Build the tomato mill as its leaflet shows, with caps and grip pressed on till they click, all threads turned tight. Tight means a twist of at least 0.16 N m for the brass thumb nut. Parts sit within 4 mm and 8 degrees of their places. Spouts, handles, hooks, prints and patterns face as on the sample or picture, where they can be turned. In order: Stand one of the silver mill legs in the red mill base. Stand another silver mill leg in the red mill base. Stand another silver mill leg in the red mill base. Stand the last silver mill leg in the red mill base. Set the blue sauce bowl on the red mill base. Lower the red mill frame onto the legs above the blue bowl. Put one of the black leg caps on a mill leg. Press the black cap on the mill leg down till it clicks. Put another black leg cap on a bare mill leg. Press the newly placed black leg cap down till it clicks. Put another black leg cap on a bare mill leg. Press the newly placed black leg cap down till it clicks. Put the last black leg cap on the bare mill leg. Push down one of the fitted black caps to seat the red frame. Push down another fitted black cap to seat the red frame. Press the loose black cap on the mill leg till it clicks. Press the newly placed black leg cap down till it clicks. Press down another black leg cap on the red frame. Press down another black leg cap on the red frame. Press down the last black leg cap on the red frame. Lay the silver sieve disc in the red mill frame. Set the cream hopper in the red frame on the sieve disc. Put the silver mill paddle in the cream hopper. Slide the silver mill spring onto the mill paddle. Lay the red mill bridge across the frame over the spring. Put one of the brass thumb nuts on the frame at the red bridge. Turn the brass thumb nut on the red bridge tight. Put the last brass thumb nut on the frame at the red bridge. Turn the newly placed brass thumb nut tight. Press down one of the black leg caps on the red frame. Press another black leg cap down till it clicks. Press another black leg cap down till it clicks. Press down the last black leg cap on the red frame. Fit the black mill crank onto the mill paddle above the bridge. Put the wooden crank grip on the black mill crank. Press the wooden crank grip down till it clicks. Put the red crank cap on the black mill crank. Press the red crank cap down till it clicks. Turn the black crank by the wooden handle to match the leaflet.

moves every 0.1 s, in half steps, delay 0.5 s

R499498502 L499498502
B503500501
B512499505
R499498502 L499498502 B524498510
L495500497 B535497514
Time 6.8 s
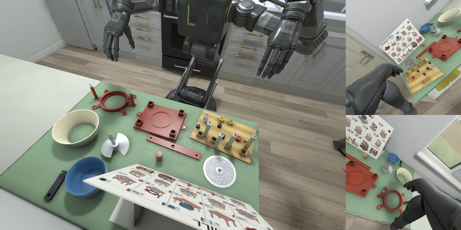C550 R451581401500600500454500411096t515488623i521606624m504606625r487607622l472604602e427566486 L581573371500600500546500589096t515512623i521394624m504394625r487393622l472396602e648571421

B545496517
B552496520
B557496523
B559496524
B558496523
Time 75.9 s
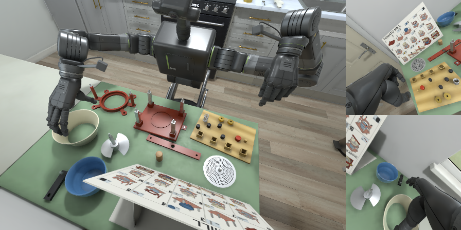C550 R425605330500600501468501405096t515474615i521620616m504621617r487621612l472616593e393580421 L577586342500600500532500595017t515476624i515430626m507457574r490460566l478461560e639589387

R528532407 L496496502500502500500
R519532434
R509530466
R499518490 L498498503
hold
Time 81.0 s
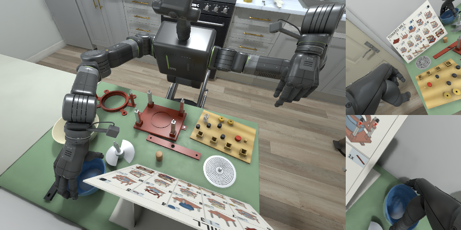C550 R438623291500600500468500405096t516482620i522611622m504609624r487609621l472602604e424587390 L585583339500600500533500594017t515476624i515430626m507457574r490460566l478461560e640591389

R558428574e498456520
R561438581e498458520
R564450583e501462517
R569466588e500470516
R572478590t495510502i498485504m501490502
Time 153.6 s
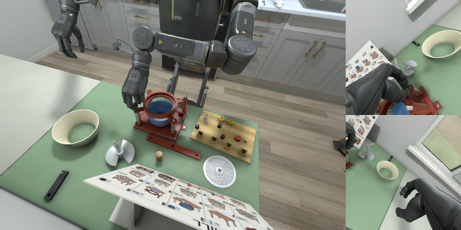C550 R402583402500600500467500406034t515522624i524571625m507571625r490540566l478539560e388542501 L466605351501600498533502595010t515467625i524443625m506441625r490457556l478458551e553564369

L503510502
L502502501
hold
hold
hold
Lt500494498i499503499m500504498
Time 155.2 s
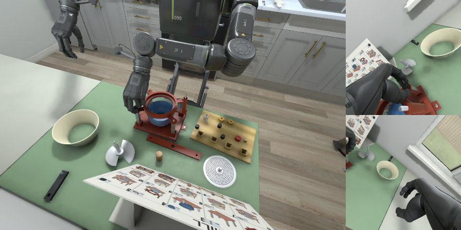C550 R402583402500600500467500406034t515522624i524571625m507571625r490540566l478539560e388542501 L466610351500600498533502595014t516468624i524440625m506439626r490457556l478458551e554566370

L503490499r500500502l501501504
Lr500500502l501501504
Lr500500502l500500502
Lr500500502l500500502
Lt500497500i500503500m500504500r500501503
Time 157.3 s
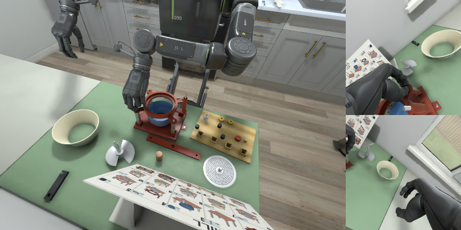C550 R402583402500600500467500406034t515522624i524571625m507571625r490540566l478539560e388542501 L466607351500600498532502595001t516461623i523445625m506443626r490459562l478460556e554565369

L506526501t501488496
L505530503t501487495i498505498m499510495
L506534501
L506536501t502486494i498507497m499512494l501500499
Lt502485494r500500499
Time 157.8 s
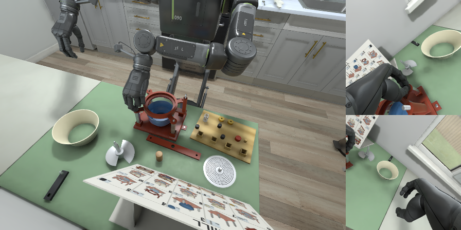C550 R402583402500600500467500406034t515522624i524571625m507571625r490540566l478539560e388542501 L466608351499600498533502595000t516460623i523447624m506443626r490459561l478460555e554566369

Lt503484494i499508497m500513494
Lt503483493i498509496m500514493
Lt503482492l500500499
hold
L504528500t503480491i498510495m500515492r500499499
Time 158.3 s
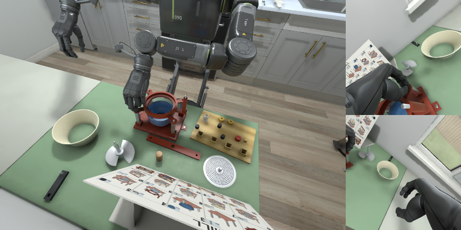C550 R402583402500600500467500406034t515522624i524571625m507571625r490540566l478539560e388542501 L466608351498600497533503594000t515459622i523446625m505442626r490459561l478460555e555566369

L504520500
L503514499t503478490i498512495m500516492
L502508501t503477489m499517491
L502508501e496496500
Lt503475488i496513495m497518491r500500499l501499499
Lt502474487i496513494m496518490
Lt503473486m496519490r500499499
Lt504472485i497514493m499519489r500499499l500500499
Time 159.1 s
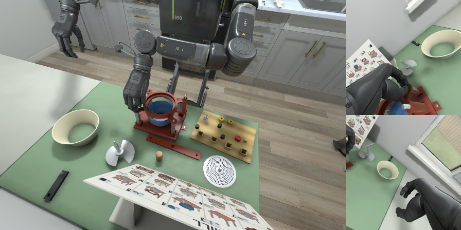C550 R402583402500600500467500406034t515522624i524571625m507571625r490540566l478539560e388542501 L466608351499600498532502595000t516459622i524445624m507442626r490458559l478460554e554566369

hold
Lt503482491i497507496m498513492r500501501l500501501
Lt502501499i500494500m501499497r500502504l501502503
Lt502515502i501486501m502491499r500503505l501502506
Lt501518503i502485502m501489500r500501506l500500504
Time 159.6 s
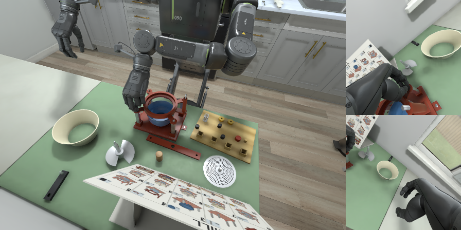C550 R402583402500600500467500406034t515522624i524571625m507571625r490540566l478539560e388542501 L466608351500600498533502595000t514458622i523447624m504443626r490458558l479459553e554565369

L503506499t501521503i501485501m501490500l500500503
Lt500514502i499494501m501496500r500499503l500500502
Lt500503500i499499500r500500502
L502496501t500498500i499502500
L502486501
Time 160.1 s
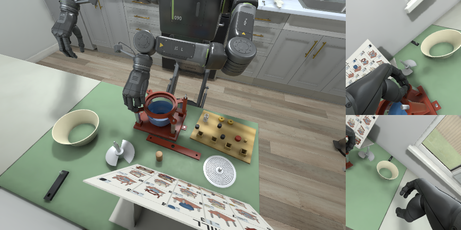C550 R402583402500600500467500406034t515522624i524571625m507571625r490540566l478539560e388542501 L466608352500600498533502594002t515458621i524443624m505440625r490460561l479461555e554566369

L502476501
L502470501
L503472502
L503480502
hold
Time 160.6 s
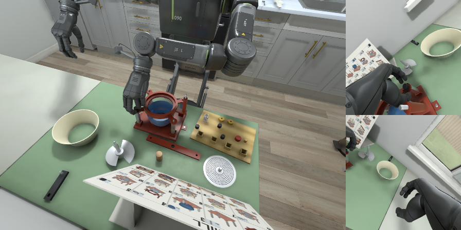C550 R402583402500600500467500406034t515522624i524571625m507571625r490540566l478539560e388542501 L466609351500600498533502595031t515477624i524431625m507431625r490460566l479461559e554566369

hold
hold
L512488500500502500500
L526474499500506500500
L548454498500512500500
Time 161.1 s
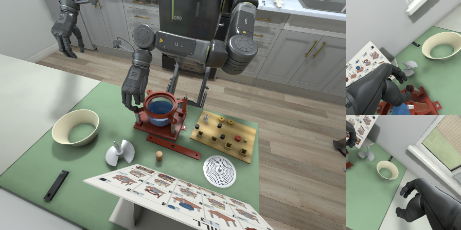C550 R402583402500600500467500406034t515522624i524571625m507571625r490540566l478539560e388542501 L466604351500600498533502595029t515475624i524431625m507431625r490460566l479461559e554564369

L565438497500516500500
L578426498502520501500e580462483
L585422498502520501500
L594426498501522498500
L599438499501524498500
L607452497501524498500
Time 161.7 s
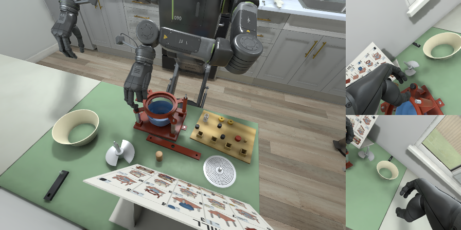C550 R402583402500600500467500406034t515522624i524571625m507571625r490540566l478539560e388542501 L470600351500600498536502593029t515475624i524431625m507431625r490460566l479461559e558562367

L611468497502524501500
L619482497502522501500e628494532
L619496497502522501500e628496544
L616514497501524498500
L604534497501526498500
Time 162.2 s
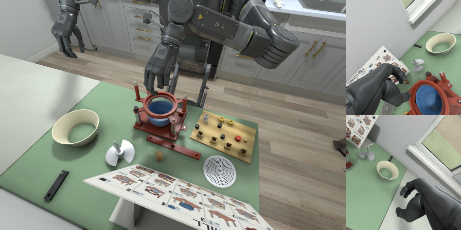C550 R402583402500600500467500406034t515522624i524571625m507571625r490540566l478539560e388542501 L491583351500600499552501585029t515475624i524431625m507431625r490460566l479461559e581554365

L581562497500528500500
L555588498500526500500
L527608498503524499500
L510616499501522498500
L501618498500522500500
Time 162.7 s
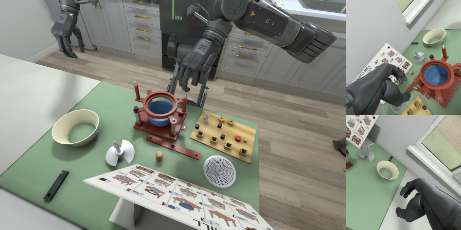C550 R402583402500600500467500405034t515522624i524571625m507571625r490540566l478539560e388542501 L518580350500600499567501574029t515475624i524431625m507431625r490460566l479461559e611553373

L500616500500522500500e502534513
L500608500500520500500e498530508
L502598501500518500500
L502578501500512500500
L502550501
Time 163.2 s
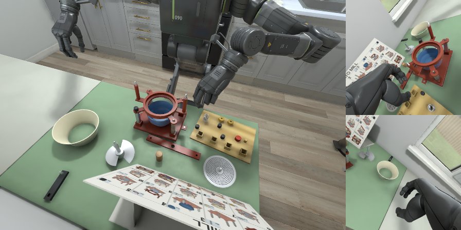C550 R402583402500600500467500406034t515522624i524571625m507571625r490540566l478539560e388542501 L530600349500600500581500558029t515475624i524431625m507431625r490460566l479461559e625560384

L500524500
hold
L501500498
hold
hold
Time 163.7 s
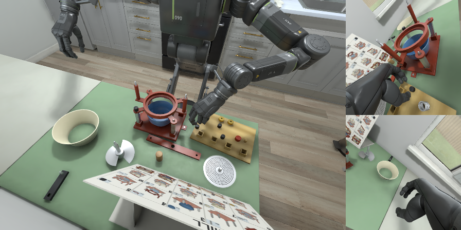C550 R402583402500600500467500406034t515522624i524571625m507571625r490540566l478539560e388542501 L530626349500600500590500544029t515475624i524431625m507431625r490460566l479461559e625568386

hold
hold
L500498500
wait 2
L500512500
L499524502
L499532502
L501528503499502502500
L502518501
hold
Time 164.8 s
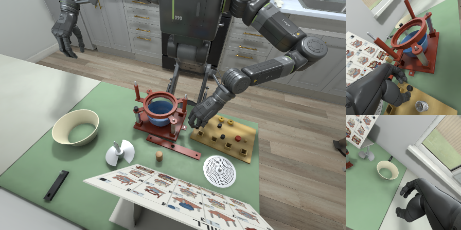C550 R402583402500600500467500406034t515522624i524571625m507571625r490540566l478539560e388542501 L530629349500600500590500544029t515475624i524431625m507431625r490460566l479461559e624570387

hold
hold
Lt500495500i500504500m500505500
hold
Li500504500
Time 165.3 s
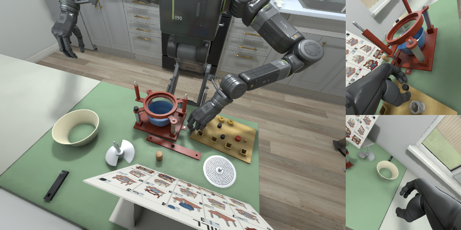C550 R402583402500600500467500406034t515522624i524571625m507571625r490540566l478539560e388542501 L530635349500600500590500543029t515475624i524431625m507431625r490460566l479461559e623572387

Lt500496500i500505500m500505500
Lt499496500m500505500
Li500505500m500505500
Lt500496500i500505500m500505500
Lt500501500i500505500m499500500
Li500505500
Lt500496499i500501500m500502499
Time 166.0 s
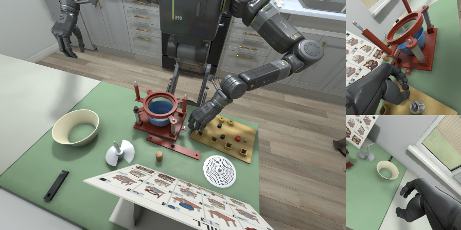C550 R402583402500600500467500406034t515522624i524571625m507571625r490540566l478539560e388542501 L530635349500600500590501543019t516470624i524436625m507437625r490460566l479461559e623572387

Lt501490498i499501499m500505499r500500499
Li499501499r500500497l501500497
Lt501491497i499503498m500505498
Lm500506497r500500497
Lt500492498r500500497l501500498
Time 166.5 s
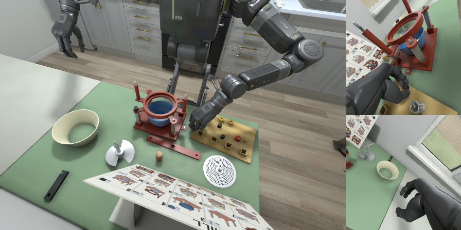C550 R402583402500600500467500406034t515522624i524571625m507571625r490540566l478539560e388542501 L530635349500600500590501543013t515470625i524443626m506440626r490460566l479461559e623572387

Lr500500497l500500498
hold
L500498500m500504498r500500497l500500498
L500484500
L501464498
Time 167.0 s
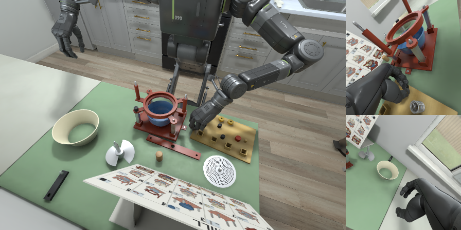C550 R402583402500600500467500406034t515522624i524571625m507571625r490540566l478539560e388542501 L530635349500600500590501543010t516467624i524442625m506441626r490460563l479461556e623572387

L501436498t499491497r500499498l500499499
L502416501
L502398501
L500384500m499505498r499499499l500499499
L500378500e504452486
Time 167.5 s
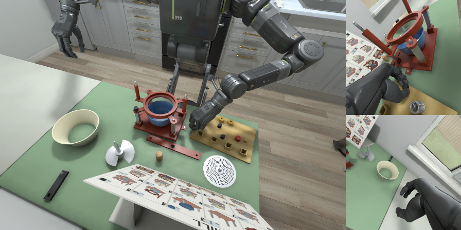C550 R402583402500600500467500406034t515522624i524571625m507571625r490540566l478539560e388542501 L530635349500600500590500543010t516467625i524443625m507441625r490460559l479461554e623572387

L498378499e498454485
L491378495i500503500r500498499l500499499e487456478
L477384491e472462469
L447416480
L419458468i499503499m500506498
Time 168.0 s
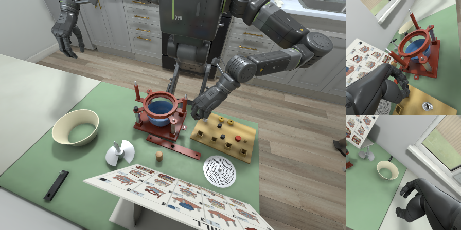C550 R402583402500600500467500406034t515522624i524571625m507571625r490540566l478539560e388542501 L530614349499600499590501543010t515467624i524443625m507441625r490459557l478460552e626565386

L405512459
L412552461501498498500t500491498
L427580470t500490497i499504498m500507497
L443586478t500489497
L469576486
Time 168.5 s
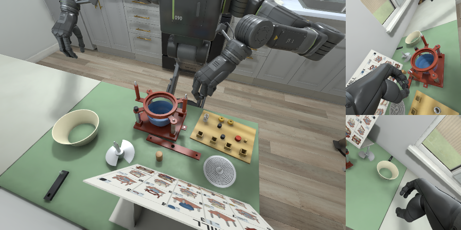C550 R402583402500600500467500406034t515522624i524571625m507571625r490540566l478539560e388542501 L525587348499600499590501543010t515466624i524443626m506441625r490457556l478458551e621555379

L485556493
L498528499
L502510501
hold
hold
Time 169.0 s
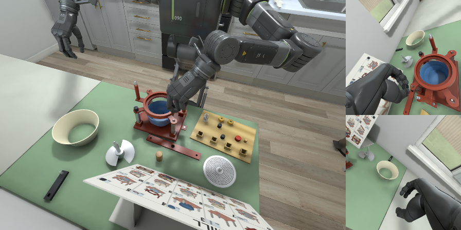C550 R402584402500600500467500406034t515522624i524571625m507571625r490540566l478539560e388542501 L505598339501600501590499544009t515467624i524443625m506441625r490457556l478458551e602562371

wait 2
L502506501499500502500
L503516502
L503520502499500502500
L503518502
L502510501
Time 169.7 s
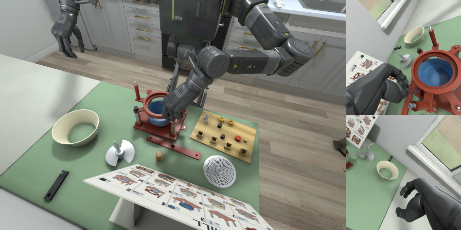C550 R402583402500600500467500406034t515522624i524571625m507571625r490540566l478539560e388542501 L503606338500600500590500544009t515466624i524443625m506441625r490457556l478458551e600565371

hold
hold
hold
Lt500494499i500502500m500504499
Lt500499500i500501500m500501500
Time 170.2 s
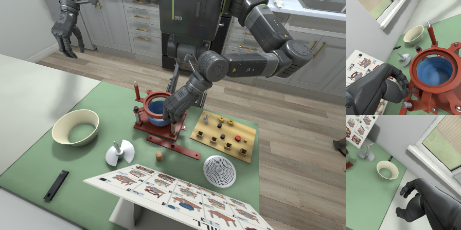C550 R402583402500600500467500406034t515522624i524571625m507571625r490540566l478539560e388542501 L503609338499600500590501544009t515466624i524443625m506441625r490457556l478458551e600567372

Lt500501500i500499500m500499500
Lt500501500i500498500m500498500
Lt500502500i500497500m500498500
Lm500498500
hold
Li500498500r500501502l500501502
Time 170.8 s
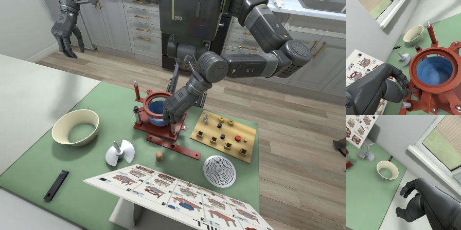C550 R402583402500600500467500406034t515522624i524571625m507571625r490540566l478539560e388542501 L503610338499600500590501544011t515468625i524443625m506441626r490457556l478458551e600567372

Lt500500499r500503504l501502503
Li500498500r500502506l501502506
L502494501r500500504l500500504
L502488501r500500503l500501503
L502486501r500500502l500500502
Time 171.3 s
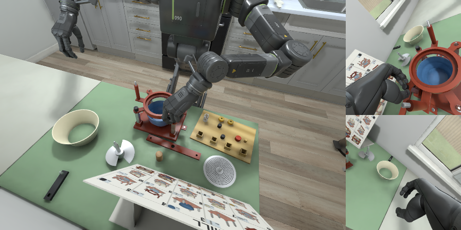C550 R402583402500600500467500406034t515522624i524571625m507571625r490540566l478539560e388542501 L503610338499600500590501544016t515470625i524440625m506438626r490457556l478458551e600567372

Lr500500502
Lr500500502l501500502
Lr500500502
hold
Lt500499500i500502500m500504499r500501501
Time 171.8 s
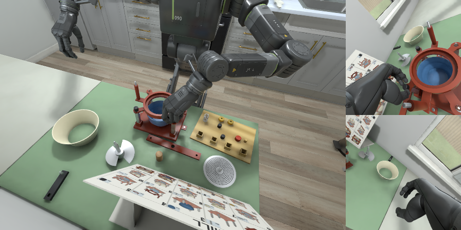C550 R402583402500600500467500406034t515522624i524571625m507571625r490540566l478539560e388542501 L503609339499600500590501544017t515470624i524438625m506438626r490459562l478460557e600567372

Lt500496500i500504500m500506499
Li500504500
Li500505500m499500500
Lt500502500i500505500m500499500
Li500505500
Lt500499500i499500500m500501500
Lt500492498i499502498m500504498r500499499
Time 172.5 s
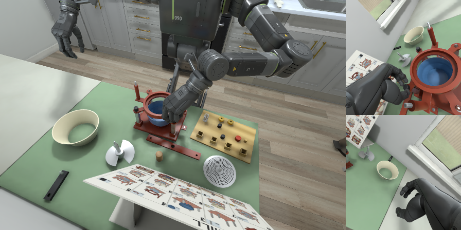C550 R402583402500600500467500406034t515522624i524571625m507571625r490540566l478539560e388542501 L503608339499600500590501544014t515469624i524439625m506440625r490460566l479461559e600567372

Lr500499498l500500498
Li499503499m500504498r500500497
Lt500495499r500500497l500500497
Lr500500497
Ll500499498
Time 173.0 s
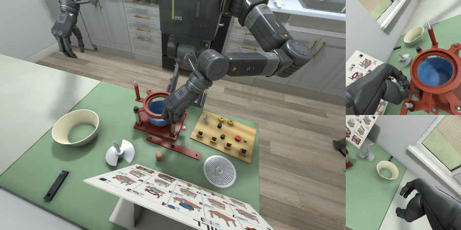C550 R402583402500600500467500406034t515522624i524571625m507571625r490540566l478539560e388542501 L503608339499600500590501544011t515469624i524445626m506440626r490460566l479461559e600567372

Lm500504499r500499499
Lt500495499
hold
L503502499
L504506500t500494498l501500501
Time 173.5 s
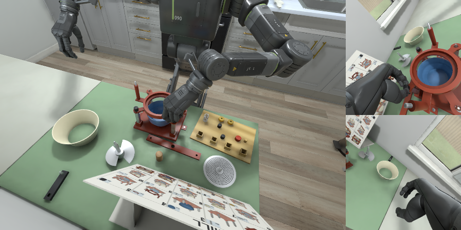C550 R402583402500600500467500406034t515522624i524571625m507571625r490540566l478539560e388542501 L503608339499600500590501544007t515466624i523445625m506441625r490460562l479461556e600567372

L504510500r500500501
L504514500l500501501e503500502
L504518500
L507520500
L507522500
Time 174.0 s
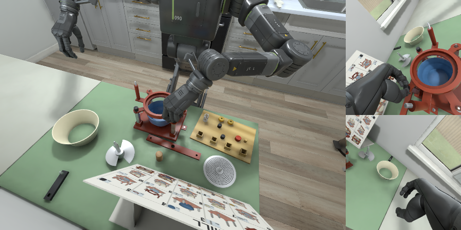C550 R402583402500600500467500406034t515522624i524571625m507571625r490540566l478539560e388542501 L503608339499600499590501544007t515466624i523445625m506442625r490459561l478460555e600567372

hold
hold
L507524500r500500501
L507526500
hold
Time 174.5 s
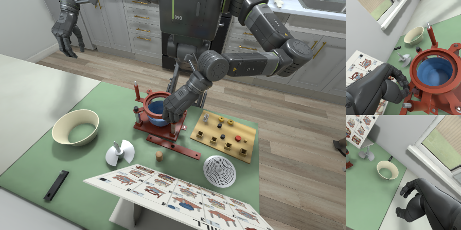C550 R402583402500600500467500406034t515522624i524571625m507571625r490540566l478539560e388542501 L503609339498600499590502544007t515466624i523445625m506442625r490459562l478461556e601567372

Lt500492498i500504499
Lt501491498m500506498
Lt501489498i499504499r500500499
Lt501488497m499507498
L504506500t501487496i498505498m499508497
L503496499
L501486498t501485495i499507497m500509496l501499499
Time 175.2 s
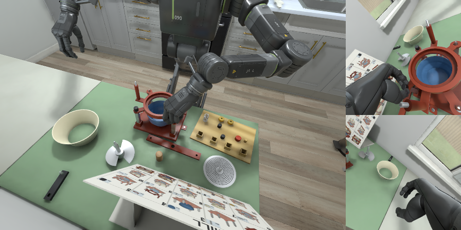C550 R402583402500600500467500406034t515522624i524571625m507571625r490540566l478539560e388542501 L503611339499600499590502544009t515467624i524445625m506441625r490459563l478461556e601567372

L500482500
L500480500t501484494i498508497m500510495r499500499
Lt501483494i498509497m499511495
Lt501481493r500500499l500500499
hold
Lt501479492i498509496m500512494r500499499
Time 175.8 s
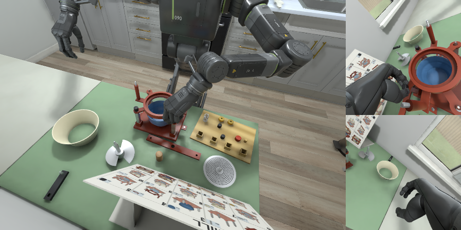C550 R402583402500600500467500406034t515522624i524571625m507571625r490540566l478539560e388542501 L503610338500600500590500544008t516466624i524444625m506440626r490459562l479460556e601567372

hold
Lt501477491i497510496m499513494r500499499l500500499
hold
L503500502t502475490i497510496m499514493r500500499
hold
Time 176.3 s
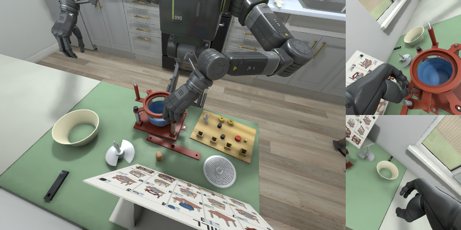C550 R402583402500600500467500406034t515522624i524571625m507571625r490540566l478539560e388542501 L503608338499600499590501544008t516466624i524445625m506441625r490459561l479460555e600566372

Lt502474489i497512495m500515493r500500499
L502498501t502472488m499516492l500499499
hold
Lt502478491i498510496m500513494
Lt500492498i500503499m500505498l500501500
